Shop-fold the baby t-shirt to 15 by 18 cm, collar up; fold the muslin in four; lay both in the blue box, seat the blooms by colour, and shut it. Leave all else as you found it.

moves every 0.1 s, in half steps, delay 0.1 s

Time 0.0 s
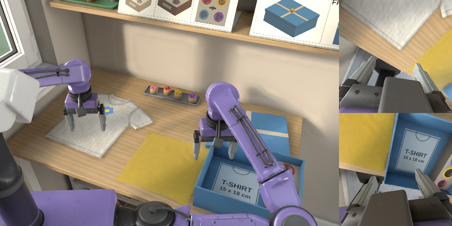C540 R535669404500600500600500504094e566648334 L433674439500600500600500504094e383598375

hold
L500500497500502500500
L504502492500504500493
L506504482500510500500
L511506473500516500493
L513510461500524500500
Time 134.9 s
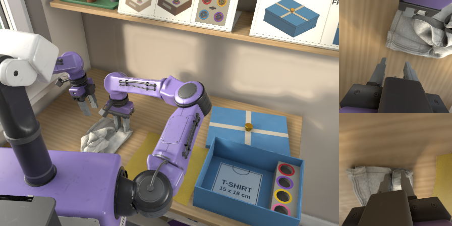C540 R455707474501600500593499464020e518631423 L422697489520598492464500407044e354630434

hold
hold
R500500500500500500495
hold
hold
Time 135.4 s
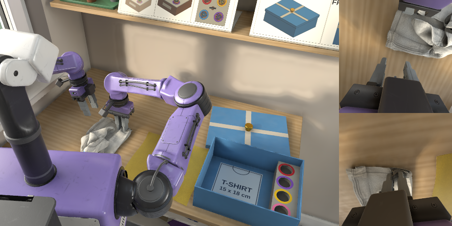C540 R455707474501600500593499464015e518631423 L422697489520598492464500407044e354630434

hold
R502500499500500500495
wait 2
R500500500
R500500500500500500495
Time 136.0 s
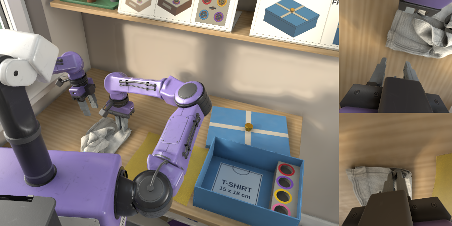C540 R455707474501600500593499464010e519631423 L422697489520598492464500407044e354630434

R500500500500500500495
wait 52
R500496500501500502500
R502492499
R502484499501500504500
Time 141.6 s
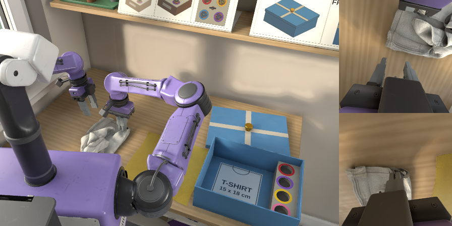C540 R455706474500600500593500464003e519631423 L422697489520598492464500407044e354630434

R504478499501500504500
R507472499502500506500
R509468498503500507500
R510468497505500509500
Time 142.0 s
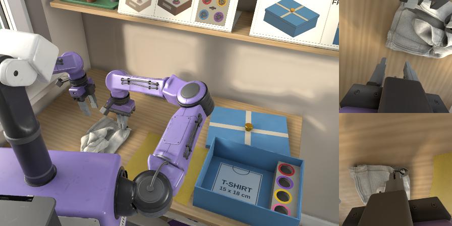C540 R456703474498600501593503464003e521630421 L422697489520598492464500407044e354630434

R512470496503500510500
R513474497503500510500
R513480497503500510500
R515488496504500512500
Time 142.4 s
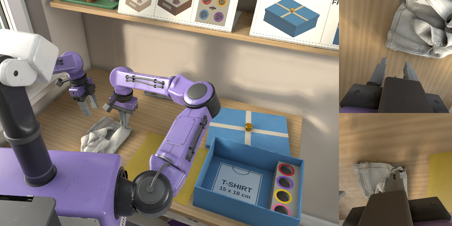C540 R458699474493600503593508464003e524629419 L422697489520598492464500407044e354630434

R517494496504500512500
R522500492505500516500e550520475
R526502491507500518500e556524470
R531504490506500521500e562530465
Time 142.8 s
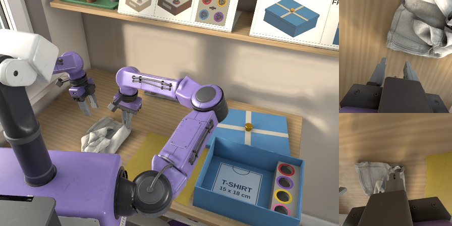C540 R460698473486599505592515464003e530629417 L422697489520598492464500407044e354630434

R532504489508500522500e563528460
R534504491508500522500e561532458
R532504489509500521500
R531504490508500519500
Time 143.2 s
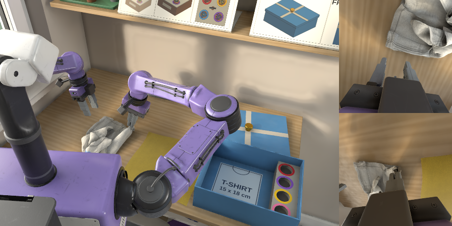C540 R466699471474596510590528465003e541635409 L422697489520598492464500407044e354630434

R526502491507500518500
R521502494506500513500
R513502494503500510500
R509502495
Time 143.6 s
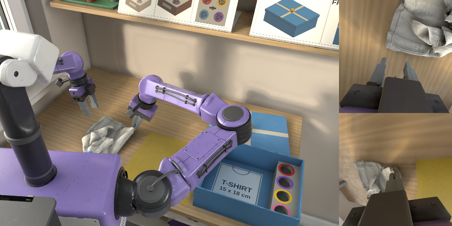C540 R469699470467593513587536466003e547638404 L423697489520598492464500407044e354630434

hold
hold
hold
hold
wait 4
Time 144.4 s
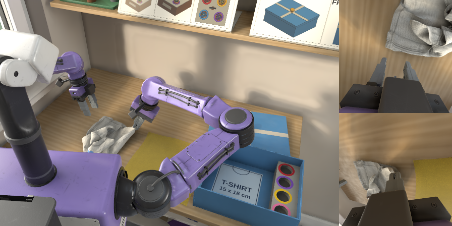C540 R470699470466593513587537466003e548639403 L422697489520598492464500407044e354630434

hold
L504500499501500502500
R500502500 L507502497503500503500
L515504493502500506500
R501504502 L521506491503500507500
R501506502 L530508489504500512500
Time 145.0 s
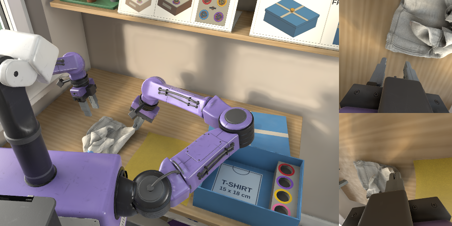C540 R470700470466593513587537466003e548639403 L424697489517598493464500407044e355630434

R501508502 L536510487506500513500
R501510502 L540512486505500516500
R501510502 L539514484505500516500e545496505
R500510503 L537514485506500513500
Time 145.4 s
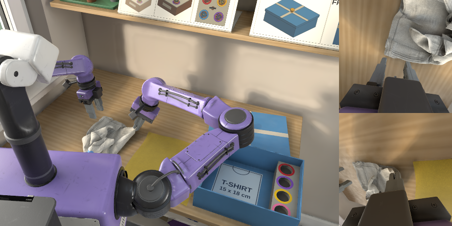C540 R470701470466593513587537466003e548639404 L429699487510599496464500407044e362628435

R498510501 L533514486504500512500
R498510501 L525514490505500509500
R500510500 L519514492503500507500
R500508500 L512514496
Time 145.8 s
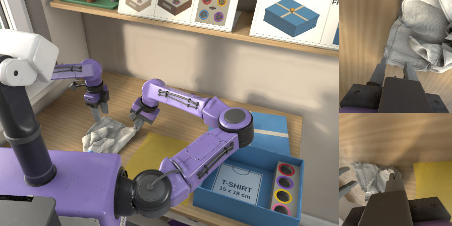C540 R470702470466593513587537466003e547639404 L434701485504600498464500407044e367628435

R501508502 L506516498
L502518499
L502520499
R500502500 L500520500
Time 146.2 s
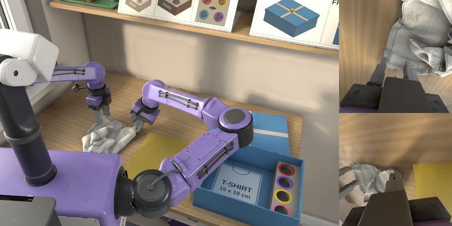C540 R470703471466593513587537466003e547640404 L434704485503600499464500407044e368629436

L500520500
L500518500
L500518500
L500514500500500500497
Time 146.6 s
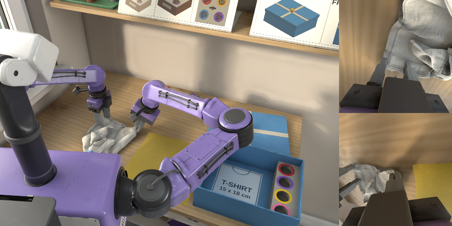C540 R470704471466593513587537466003e547640404 L435706485503600499464500407044e368630436

L500512500500500500496
L500506500500500500490
hold
L500502500500500500510
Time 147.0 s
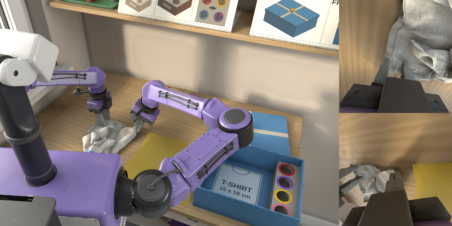C540 R470704471466593513587537466003e547640404 L435708485503600499464500407033e368631436

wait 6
L500502500
hold
L500504500
hold
hold
hold
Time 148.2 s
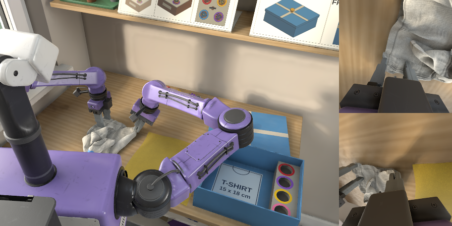C540 R470704470466593513587537466003e547640404 L435708485503600499464500407042e368631436

L497502500
L496502501
L491502502
L488504504
L484504505
L481504508
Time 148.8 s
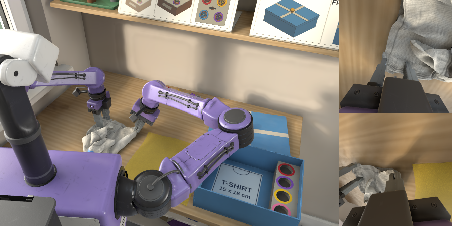C540 R470704470466593513587537466003e547640404 L433708485504600499464500407042e367631436

L479504509
L476504509
L475504510
L475504510
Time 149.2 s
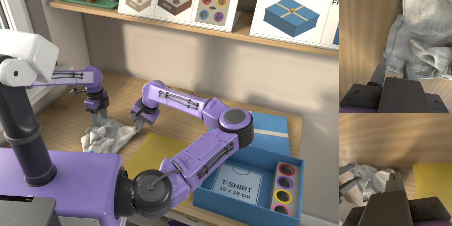C540 R470704470466593513587537466003e547640404 L431708486504600499464500407042e366631436

L476504509
L478504508
L478504508e483508501
L479506509
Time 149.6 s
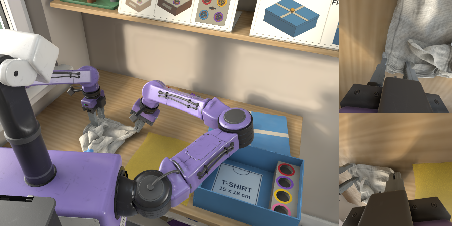C540 R470704470466593513587537466003e547640404 L428708487504600499464500407042e364631436

L478506510
L478506510
L476506509
L476506509
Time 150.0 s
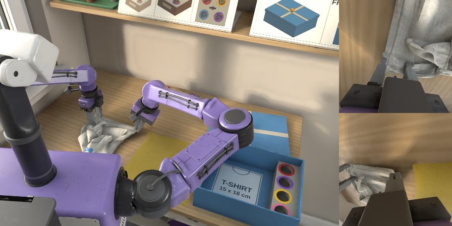C540 R470703470465593513586537466003e547640404 L425708489504600499464500407043e361632436

L476506509
L476506509
L475506510
L473506511
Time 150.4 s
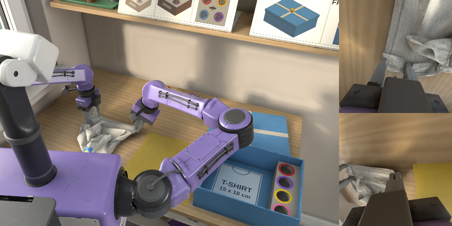C540 R470704470465593514586537466003e547640404 L422708490504600499464500407043e360632436

L473506511
L473506511
L476506509
L479504509
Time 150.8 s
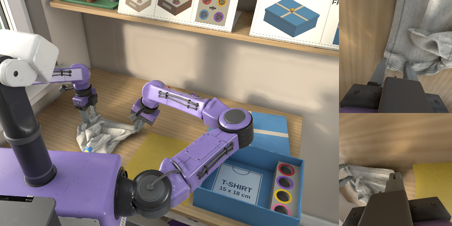C540 R470704470465593513586537466003e547640404 L418708491504600499464500407043e358632436

L482504507
L487504506
hold
hold
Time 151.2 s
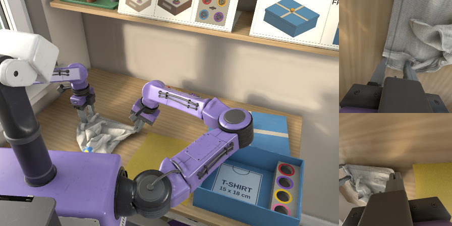C540 R470704471465593513586537466003e547640404 L417708492504600499464500407043e357632436

hold
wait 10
L498504501500500500494
hold
hold
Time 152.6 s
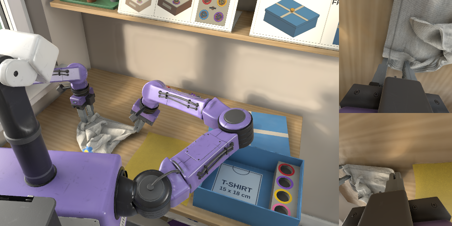C540 R470704470465593513586537466003e547640404 L416709492504600499464500407037e357632436

hold
L497502500500500500495
hold
hold
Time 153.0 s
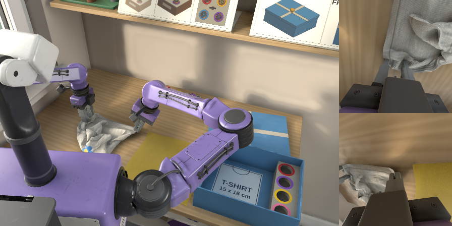C540 R470704471465593513586537466003e547640404 L416709492504600499464500407032e356632435

hold
L498504501501500502495
hold
L498504501500500500495
hold
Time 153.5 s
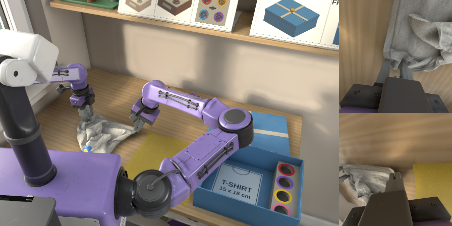C540 R470704470465593513586537466003e547640404 L416709492504600499464501407022e356632435

L498502501498500501495
hold
hold
L500504500500500500500
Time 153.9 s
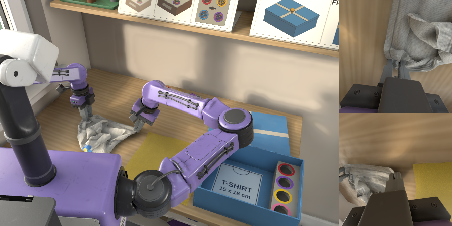C540 R470704471465593513586537466003e547640404 L416709492503600499464500407017e357632436

hold
L500504500500500500495
hold
L500502500500500500494
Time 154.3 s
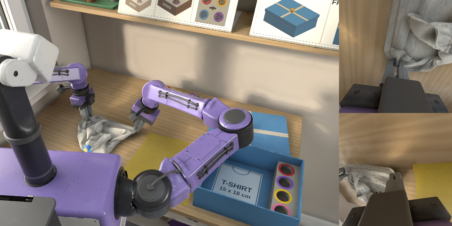C540 R470704470466593513586537466003e547640404 L416709492503600499464500407012e357632436

L500502500500500500494
hold
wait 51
Le506492498
L499504498e522468492
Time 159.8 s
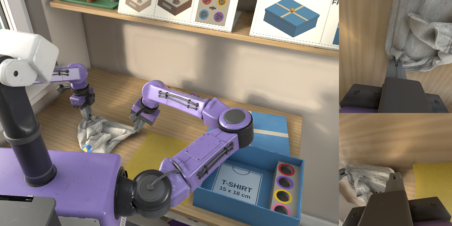C540 R470704471465593513586537466003e547640404 L416709492503600499464500407005e357632435

Le540448486
Le556434480
Le566434477
Le574438474
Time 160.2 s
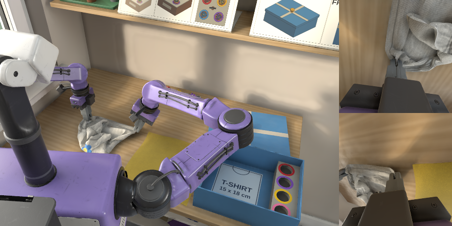C540 R470703470466593513587537466003e547640404 L416709492503600499463500407005e363623433

Le580446471
Le584454470
Le587462471
Le581472473
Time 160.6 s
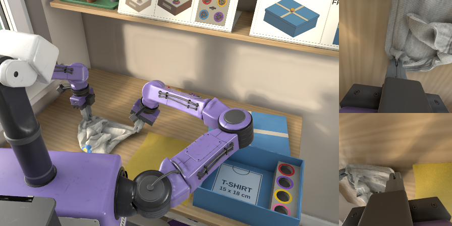C540 R470704470466593513586537466003e547640404 L416709492503600499463500407005e375616429

L497502503
hold
hold
hold
